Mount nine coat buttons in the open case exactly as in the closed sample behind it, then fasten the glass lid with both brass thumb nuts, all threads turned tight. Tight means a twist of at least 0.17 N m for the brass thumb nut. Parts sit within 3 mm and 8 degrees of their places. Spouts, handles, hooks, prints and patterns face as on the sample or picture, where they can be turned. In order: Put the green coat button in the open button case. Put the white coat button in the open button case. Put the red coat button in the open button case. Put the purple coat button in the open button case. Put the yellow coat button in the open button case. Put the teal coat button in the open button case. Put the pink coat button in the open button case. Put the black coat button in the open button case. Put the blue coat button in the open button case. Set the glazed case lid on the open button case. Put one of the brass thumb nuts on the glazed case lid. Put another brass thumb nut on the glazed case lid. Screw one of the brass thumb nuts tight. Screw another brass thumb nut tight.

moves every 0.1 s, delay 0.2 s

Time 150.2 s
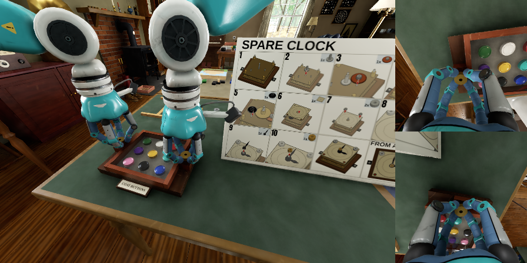C537 R496550306500600500416500445016t500486622i514500623m500516623r484500623e558459313 L453552317500600500594500535017t500515623i516500622m500484622r485500622e396480277 E490537

R501500499500553499500i480501488m498479487r521501488 L500500500500542500500t500487493i480499489r520499488
R501500500500553499500t500513492i481501488m498479487r521501488 L500500500500550500500i481499489r520499488
R501500500500553500500i481501489m498479488r521501488e498498500 L500500500500552500500i481499489r520499488
R501500500501553500500i481501488m498479488r521501488 L500500500500553500500i481499489r520499488
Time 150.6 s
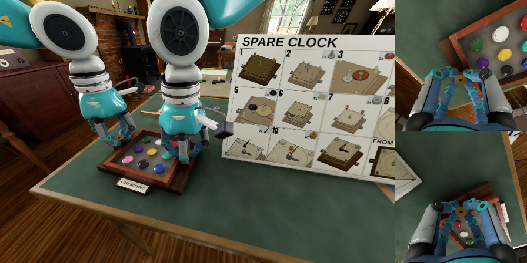C537 R496549305500600500402500518016t500486622i514500623m500516622r484500622e557458313 L453551317500600500599500486017t500515623i515500622m500484622r485500622e396478277 E490537

R501500500500553499500i481501489m498479489r520501489 L500500500500553500500i481498489r519499488
R502500500500553499500i481501489m498479489r520501489 L500500500500553501500i481498489r519498489
R502500500500553499500i481501489m498479488r520501488e498497500 L500500500500553500500i481498489m500519490r519498489
R502500500500553500500t500513493i480501489m498479488r520501489 L500500500500553500500i481498490r519498489
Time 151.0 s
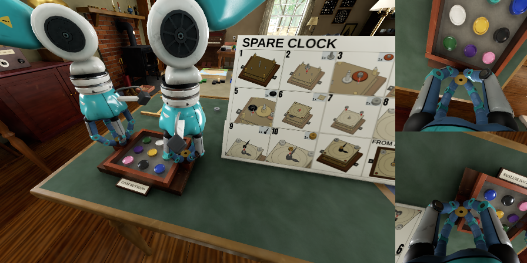C537 R495549305500600500443500582016t500486622i514500623m500516623r485500622e557457312 L453551317500600500560500420017t500515623i515500622m500484622r485500622e396476278 E490537

R502500500500553500500i480501489m498479488r520501489 L500500500500553500500i481498490r519498489
R502500500500553499500i480501489m498479488r520501489 L501500500500553500500i481498490r519498489
R502500500500550499500i480501489m498479488r520501489e498499500 L500500500500553500500i481498489r519498489
R502500499500532499500i480501488m498479488r520501489 L500500500500552500500i481498489r519498489
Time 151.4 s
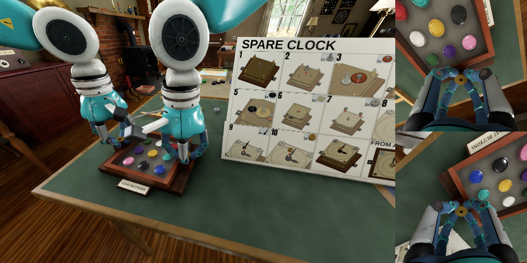C537 R495550305500600500518500598016t500486622i514500623m500516622r485500622e557458312 L453552317500600500486500401017t500515623i515500622m500484622r485500622e397475278 E490537

Ri480501488m498480488r520501489 L501500500500549501500i481498489r519498489
Ri480501488m498480488r519501489 L501500500500531500500i481498489r519498489
Ri480501489m498480489r519501489 L501500500500512500500i481498489r519498489
Ri480501489m498480489r520501489 Li481498489r519498489
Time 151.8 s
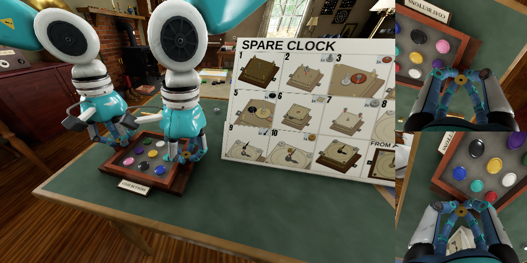C537 R495550306500600500544500590016t500486622i514500623m500516622r485500622e556457312 L453552317500600500429500430017t500515623i516500622m500484622r485500622e397473279 E490537

Ri480501489m498480489r520501489 Li481498489r519498489
Rt500510495i485501492m498484492r515501492 Lt500490495i485499492m500515493r515499492
Rt500503499i494500498m499494498r505500498 Lt500497499i495500498m500505498r505500498
R502499499t500499500i501500500m500501500r499500500 L500499499t500501500i501500500m500499500r499500500
R502498499t500498500i502500500m500502500r498500500 L500498499t500502500i502500500m500498500r498500500
R502498499500497500500t500497500i503500500m500503500r497500500 L500498499500496500500t500503500i503500500m500497500r497500500
R502498499500478500500t500496500i503500500m500504500r496500500 L501498499500477500500t500504500i504500500m500496500r496500500
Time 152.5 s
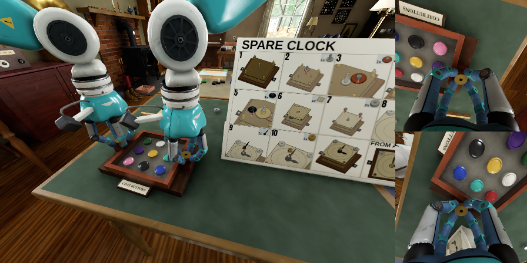C537 R496550305500600500544500590020t500484623i517500623m500517623r483500623e556457312 L453552317500600500427500432021t500517623i518500623m500482623r483500623e397473279 E490537

R501498500500458500500t500492500i509500499m500507500r493500500 L501498499500458500500t500508500i507500500m500493500r493500500
R500498500500448500500i509500499r493500500e499501500 L500498499500449500500
R500498499500447501500t500495500 L500499499501447500500r495500500
R499499499500447501500i502500500 L500499500501447500500r497500501
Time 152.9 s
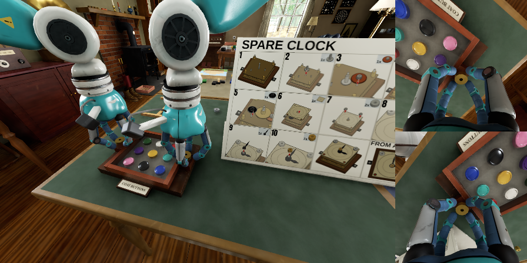C537 R496550305500600500494500600033t500477623i524500623m500523623r477500623e557458312 L453552317500600500471500404034t500524623i523500623m500477623r478500622e397474278 E490537

R500499499500447500500e499501501 L501499499500448500500
R500498500500446500500m500501500 L500498499500448500500
R500498499500446500500 L499498499500447500500
R500498499500447501500e499500500 L500498500501447500500
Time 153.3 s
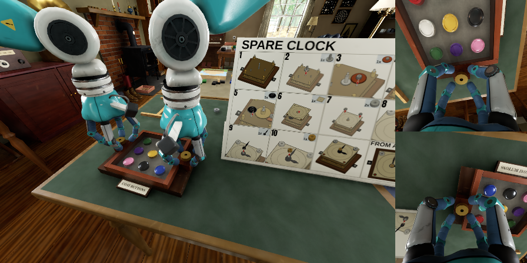C537 R496550305500600500424500565037t500475623i526500623m500525623r475500623e557458312 L453551317500600500547500412037t500525623i525500623m500475623r475500623e396476278 E490537

R500499499500447500500 L501499499501447500500
R500499499500446500500 L500499499500447500500
R500499499500446500500 L500499499500447500500
R500499500500447500500e499502500 L501499499500447500500
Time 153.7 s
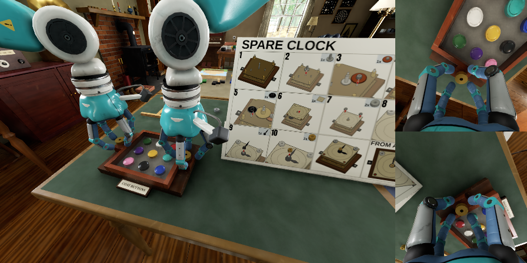C537 R496550305500600500400500490037t500475623i526500623m500525623r475500623e557459312 L453552317500600500596500472037t500525623i525500623m500475623r475500623e396478277 E490537

R500499499500447500500 L501498499501448500500
R500499499499446500500e500500500 L500499499501448500500
R501499499499446500500 L500499499500447500500
R500499499500447501500 L500499499500447500500
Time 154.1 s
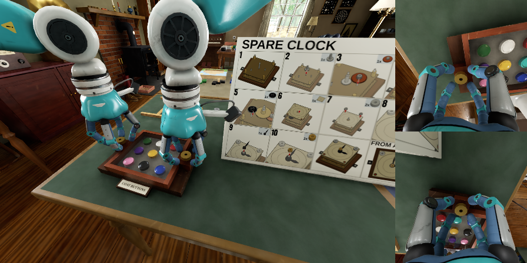C537 R496550305500600500438500422037t500475623i526500623m500525623r475500623e558459313 L453552317500600500587500548037t500525623i525500623m500475623r475500623e396481276 E490537

R500499499500447501500e500499500 L500498499500447500500
R500498499500446500500 L500498499500447500500
R500498499500446500500 L500499500500447500500
R501499499500447501500 L500499499500447500500
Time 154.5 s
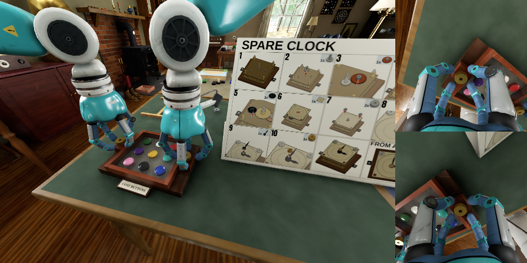C537 R496550305500600500513500401037t500475623i526500623m500525623r475500623e557459313 L453552317500600500527500596037t500525623i525500623m500475623r475500623e396484276 E490537

R501499500500447501500 L500499499500448501500e500504499
R500499499500446500500 L500499499500448501500
R499499499500446500500t500504500i497500500m500496500r503500500e499500500 L500499499501447500500t500496500i497500501m500503501r504500500
R500499499500447501500i496500500r504500500 L501499499501447500500t500497499i497500499m500503499r505500498
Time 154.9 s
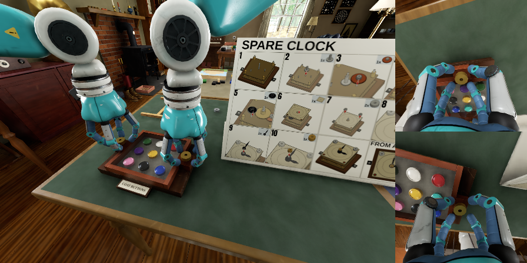C537 R496550305500600500580500440037t500475623i526500623m500525623r475500623e558460313 L453552317500600500450500587037t500525623i525500623m500475623r475500623e396486275 E490537

R500498499500451500500t500501500i499500500m500499500r501500500e501498500 L500499499500451500500t500492497i490500496m500511496r512500495
R500498500500469500500t500505499i493500498m500493498r507500498 L501498500500469500500t500498499i497500499m500503499r503500499
R500499499500488500500t500501500i498500500m500499500r501500500 Lt500494498i491500497m500509497r508500497
Rt500505498i493500498m500493498r507500498 L500499499t500502501i502500501m500498501r498500501
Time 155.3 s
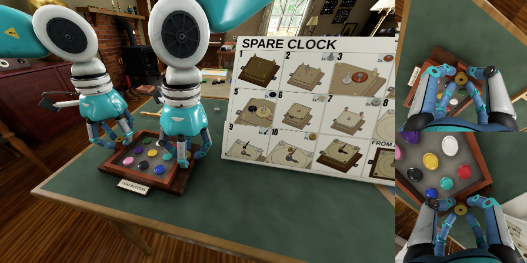C537 R496550306500600500600500502031t500478623i523500622m500522623r478500622e558460313 L453552317500600500408500538024t500519621i519500621m500482621r483500620e396490274 E490537

Rt500498501i501500501m500502501r499500501 L500498499500500500500t500496499i494500498m500506498r506500498
Lt500496498i494500497m500507497r507500497
Rt500502501i499500501m500499501r501500501 Lt500498499i497500499m500503499r504500499
R500499500t500505500i497500501m500496501r503500501 Lt500497499i495500498m500505498r506500498
R499499501i496500500 Lt500496498i493500497m500507497r508500496
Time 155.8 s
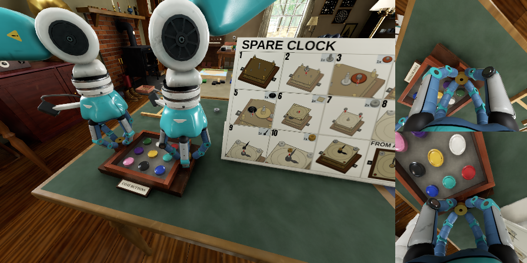C537 R496550305500600500600500504028t500479623i520500623m500521623r480500623e558460313 L453552317500600500407500537020t500517621i516500620m500484620r484500621e396490274 E490537

Rt500501500i495500500m500495500r504500500 Lt500495498i492500496m500508496r510500495
R500499500500504500500t500499500i495500500m500494500r501500500 L500498499500504500500m500508496
R500499499500522500500i495500500m500499499 L500498499500522500500t500495498i492500496m500508496
R500499499500542500500t500507497i494500497m500492496r509500496e500499500 L500498499500542500500r510500495
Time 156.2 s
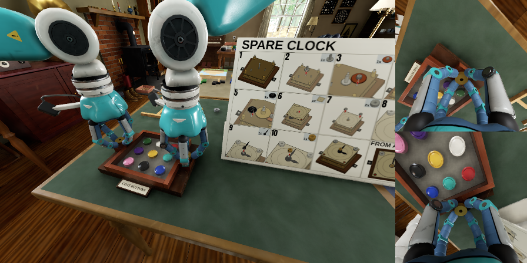C537 R496550306500600500600500503021t500482624i517500623m500517624r482500624e558460313 L453552317500600500407500538019t500517621i516500620m500485620r484500620e396490274 E490537

R500499499500551500500t500513495i486500492m500484491r517500492 L500498499500551500500t500495498i491500496m500509496r511500495
R500499499501553500500t500514493i483500489m500480489r520500489 L500498499500552500500
R500498499501553499500t500510495i486500492m500484491r516500492e497497499 L500498500500553500500t500494497m500510495
R500498499500553499500m500484492 L501498500500553500500i490500495r511500494
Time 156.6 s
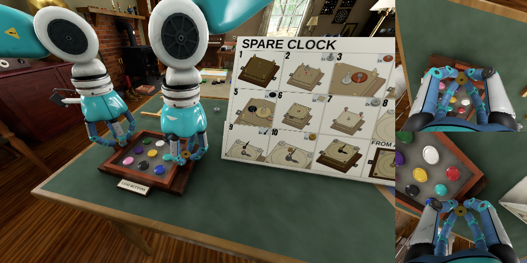C537 R496550306500600500584500445018t500484623i515500623m500515623r484500623e558460313 L453552317500600500446500584018t500517621i516500620m500485620r484500620e396486275 E490537

R500499499500553500500 L501499499500553500500r512500494
R500499499500553500500e499500500 L501499498500553500500t500493497i489500495m500510495
R500498500500553500500 L501498498500553500500t500493496i488500494m500511494r513500493
R500498500501553499500t500510495i486500492m500483491 L501498498500554500500t500492496i487500493m500512493
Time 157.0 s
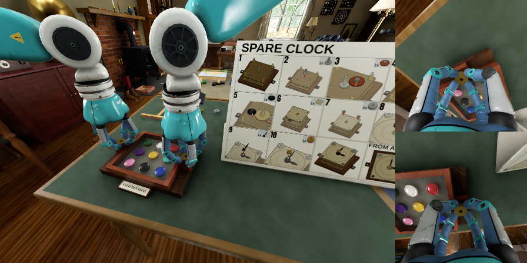C537 R496552306500600500520500402017t500484623i515500623m500515623r484500623e558461313 L453553317500600500521500598018t500517621i516500620m500485620r485500620e396484276 E490537

R500498500501553499500t500512494i483500491m500481490r518500491e499499500 L501498499499554500500r513500493
R500498499500553500500t500513493i481500489m500479488r520500489 L501498499499553500500e500494502
R500498499500553500500t500514492m500479487 L500498499500553499500
R500499500501553500500t500512494i483501491m501482490r517501491 L501498499500553499500
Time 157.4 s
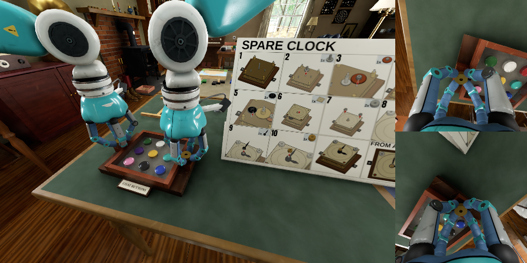C537 R496549306500600500444500417017t500484623i515500623m500515623r484500623e557458313 L453551317499600500585501553017t500516620i516500620m500485620r485500620e396479277 E490537

R500499499500553500500t500510495i485501492m501484491r515501492e499499500 L501499499500553500500
R500498499500553500500i485501492m501484491r515501492 L501498499500553500500
R500498499500554499500i487501493m501485492r514501493 L501498499500553500500r514500493
R500498499500554499500i487501493m501485492r514501493e497498499 L501498499500553500500e501491501
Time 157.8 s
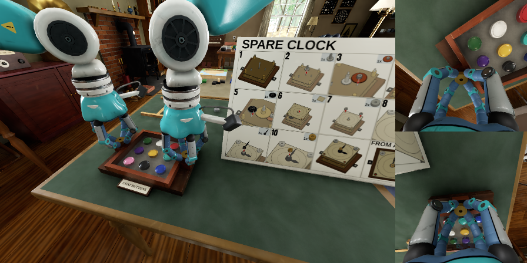C537 R496549306500600500402500482017t500484623i515500623m500515623r484500623e557458313 L453551317500600500597500476018t500516620i516500620m500485620r485500620e396477278 E490537

R500498499500553500500i487501493m501485492r514501493 L500498499500553500500
R500499499501553500500 L500498499500553500500
R500499499501553500500e497497500 L500498499500553500500
R500498499500553500500i487501493m501485492r514501493 L500498499500553500500
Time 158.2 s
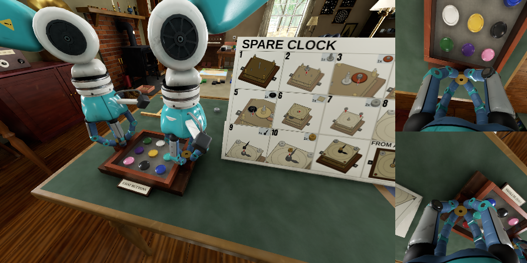C537 R496550306500600500418500558017t500484623i515500623m500515623r484500623e557458312 L453552317500600500551500414018t500516620i516500620m500485620r485500620e397475278 E490537

R500498499500553500500i487501493m501485492r515501493 L500498499500553500500
R501499499500553500500i487501494m501485492r515501493 L500498499500553501500
R501499499500553500500i487501494m502485492r515501493e497496499 L500498499500553501500
R500498499500550499500i487501493m502485492r515501492 L500498499500550500500
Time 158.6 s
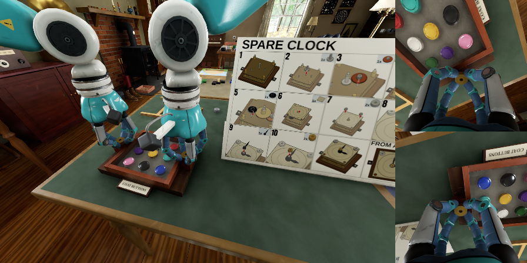C537 R495550306500600500484500599017t500484623i515500623m500515623r484500623e557458312 L453552317500600500475500403018t500516620i516500620m500485620r485500620e397474279 E490537

R500499499500531499500i487501493m502485492r514501493 L500498499500531500500
R500499499500511500500i487501493m502485492r515501493 L500498499500511500500
Ri487501494m502485492r515501493
Ri487501494m502485492r515501493
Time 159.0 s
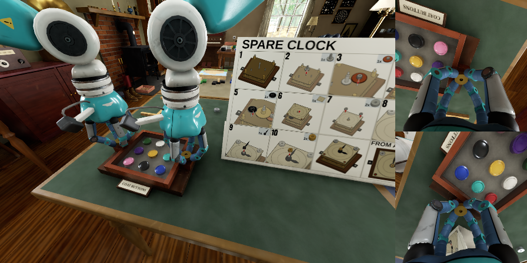C537 R495550306500600500540500592017t500484623i515500623m500515623r484500623e555457312 L453552317500600500426500432018t500516620i516500620m500485620r485500620e397473279 E490537

R501498499t500508496i490501495m502488494r511501494 Lt500494497i490500495m500509495r511500494
Rt500503499i497500499m501496499r504500499 Lt500498499i497500498m500503498r504500498
R500497499t500499500i501500500m500501500r499500500 L500497500t500501500i501500500m500499500r499500500
Rt500498500i502500500m500502500r498500500 Lt500502500i502500500m500498500r498500500
R500498499500496500500t500497499i503500499m500503499r497500499 L500497499500497500500t500503500i503500500m500497500r497500500
